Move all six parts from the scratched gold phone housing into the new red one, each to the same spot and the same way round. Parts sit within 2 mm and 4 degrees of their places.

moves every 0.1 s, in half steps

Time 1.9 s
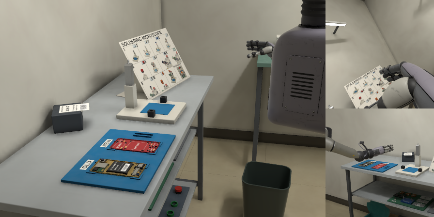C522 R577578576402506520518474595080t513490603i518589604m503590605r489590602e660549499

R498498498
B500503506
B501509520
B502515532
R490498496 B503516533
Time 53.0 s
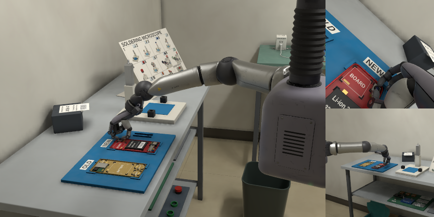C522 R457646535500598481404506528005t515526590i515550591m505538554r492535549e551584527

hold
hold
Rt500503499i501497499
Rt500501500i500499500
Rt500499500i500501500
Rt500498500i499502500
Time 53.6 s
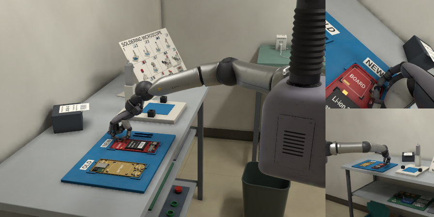C522 R457646535499598479404505528005t515526591i515550592m505538554r492535549e551584527

Rt500496500i499504500
Rt499490501i498511500m500499503r500499503
Rt499490501i499512500m500499505r500499504
Rm500499506r500499505
Rt500497499m500500505r500499504
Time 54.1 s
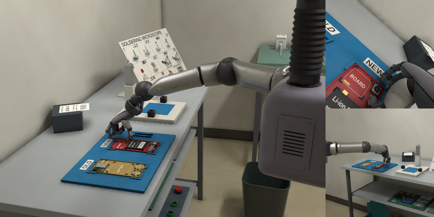C522 R457646535499598479404505528022t514515591i514563592m505536560r492534553e551584527

hold
Rt500500499
hold
R502494498
R502486498
R500478496
R498474484502500500500
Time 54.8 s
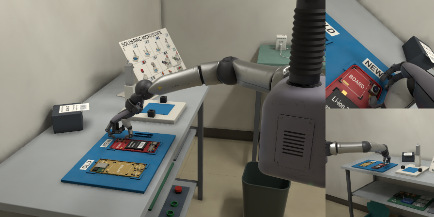C522 R457645535499598479404505528022t514515590i514564592m505537562r492533555e552583527

R493476466504500500500
R486482436508500500500
R479486411512500502500
R477492395514498502500e474470483
R477494389514498502500e467474477
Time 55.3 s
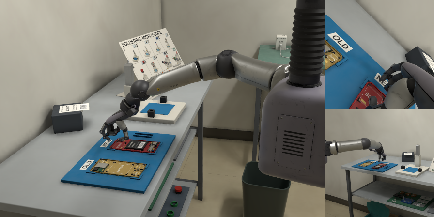C522 R454641521499599486404503528022t514515590i514564592m505537562r492533555e549577526

R477498387514500500500e457482469
R475500387516500500500
R475504389516500500500
R477506397514500502500
R484510420510500502500
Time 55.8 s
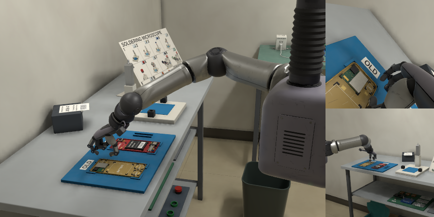C522 R448642497499600498404500527022t514515590i514564592m505537562r492533555e539574517

R490514446
R495518474504500500500
R500518490
R500514496
R502510498
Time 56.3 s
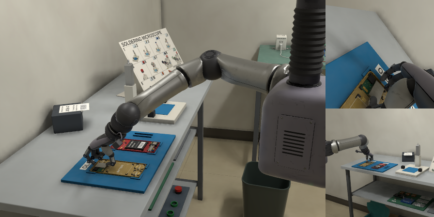C522 R447646491499600501404498527022t514515590i514564592m505537562r492533555e535575513

R502506498
hold
hold
hold
Rt500504500i500495500
hold
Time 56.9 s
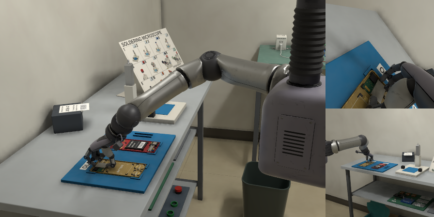C522 R447646491499600501404498527019t514517590i514561592m505537562r492533555e535575513

Rt500504500i500495500
Rt500503500
Rt500499500i500499499
R500500500t500501499i501496498m500500499r500501499
R500498500t500502499m500500497r500500497
R500492498t500503499i501495499
R500486498m500500497r500500498
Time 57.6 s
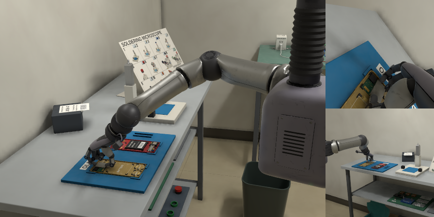C522 R447646491499600501404499527017t514518591i514559591m505537559r492534552e535575513

R500480498t500503499m500500497r500500498
R502476498r500500498
R502476498m500500497r500500498
R504480508
R509486524
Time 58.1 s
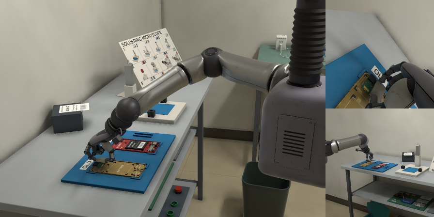C522 R447642492499600501404498527017t514518591i514559592m505537555r492534550e536573513

R515492552m500501499r500501499
R524496577
R529500597e545508543
R533502605e551512545
R533504607
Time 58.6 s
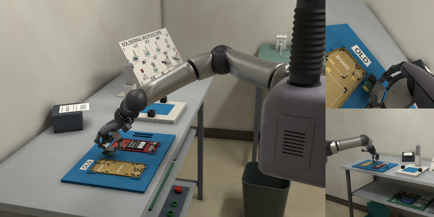C522 R453642511499600501404498527017t514518591i514559592m505538554r492535549e544573521

R531506603
R526508587
R520508561
R511506534
hold
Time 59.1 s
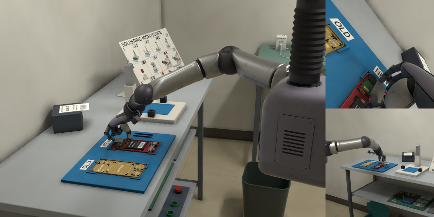C522 R457643526499600501404498527017t514518591i514559592m505538554r492535549e551575527

R502500502
hold
hold
hold
R500502496498500500500
R500508496496500500500
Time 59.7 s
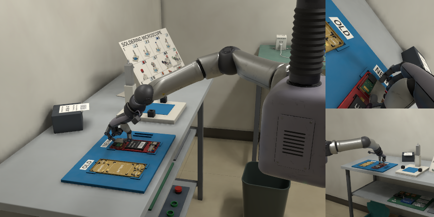C522 R457644527499600500404499527017t514518591i514559592m505538554r492535549e551575527

R500510498
R500508498498500502500
R500506498496500502500
R500506498492500504500
R500502498492500502500
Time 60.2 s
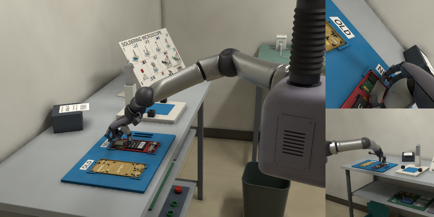C522 R457646527497600497404498527017t514518591i514559592m505538554r492535549e551577527

hold
hold
hold
hold
Rt500502499i500496499r500501499
Rt500501500i500499500r500500499
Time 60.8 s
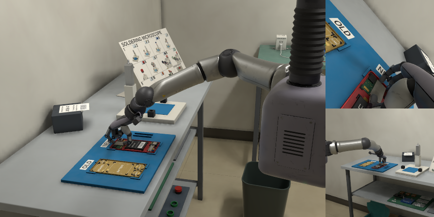C522 R457646527497600494404499527017t514518591i514559592m505538554r492535549e552578527

R502498496t500499500i500501500r500499500
Rt500497500i500502500r500499501
Ri500503500r500500501
Ri500502500
hold
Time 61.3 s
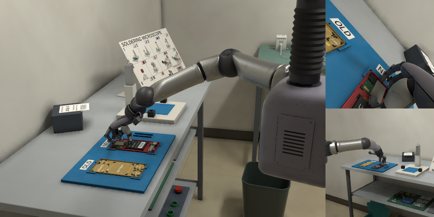C522 R457646527497600494404499527021t514516591i514562592m505538554r492535549e552577527

hold
R502496498
R502492498
R502484498t499499500
R500474498t499500500m500499503r500500502
R502464496500500502500t500501500m500499505r500499504
R514462496504500508500m500499506r500499504
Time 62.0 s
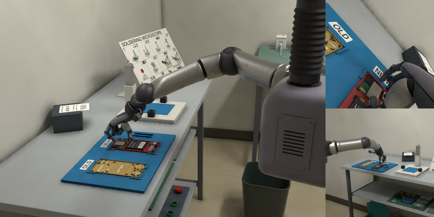C522 R457642527497600494404498527021t513516591i514562592m505537557r492534551e553576528

R528460497506500516500r500499504
R548460497511500526500m500500503
R560456494511500534500e593498535
R568456492513500538500e607518535
R568456490513500538500
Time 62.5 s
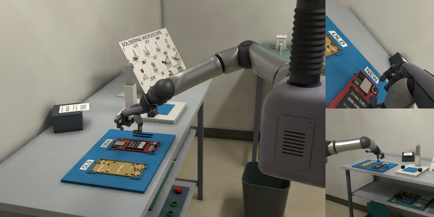C522 R467633527477597502406478527020t514516591i514562592m505536562r492533555e569573534

R566458492515502538500
R566460492515502538500
R566464494515502540500
R566468494515500540500
R564472496515500538500
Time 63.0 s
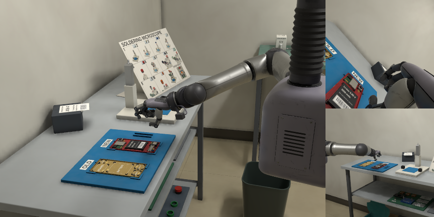C522 R481625526449585512418448524020t514517591i514562592m505536562r492533555e592581537

R560476494513500534500
R544484495511502526500
R528494495509500518500
R514500498
hold
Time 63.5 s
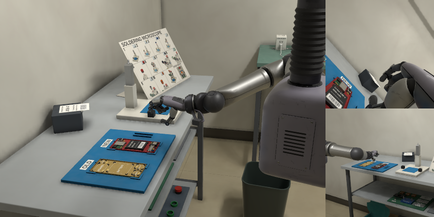C522 R490621526435573518429432520020t514517591i514562592m505536562r492533555e604584535

hold
hold
hold
R498498498
hold
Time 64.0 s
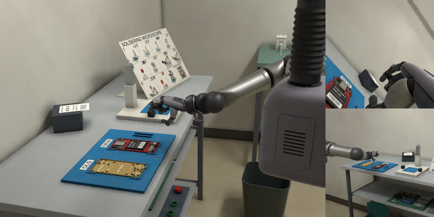C522 R490622526435573518429432520020t514517591i514562592m505536562r492533555e605584535

hold
hold
hold
hold
hold
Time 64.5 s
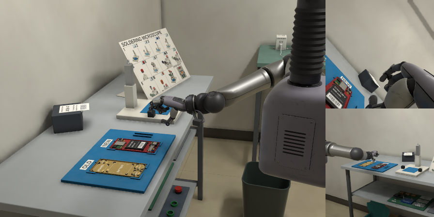C522 R490621526435573518429432520020t514517591i514562592m505536562r492533555e604584535

done
